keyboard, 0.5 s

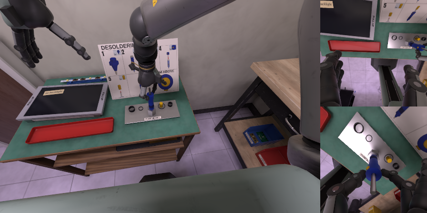R -45 418 370, 0 100 0, 53 0 85, 27, tips 0 -23 144, 23 97 134, 0 21 146, -23 96 135. L -305 209 338, 0 100 0, 99 0 12, 126, tips 0 76 145, 23 -74 147, 0 -74 147, -23 -74 147. Camera 580, 0 81 59, 100 0 0

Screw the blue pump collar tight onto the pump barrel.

R> f1 e59 j1 x15 thumb 0 -4 2 index 0 -7 5 middle 0 5 3 ring 0 -9 5
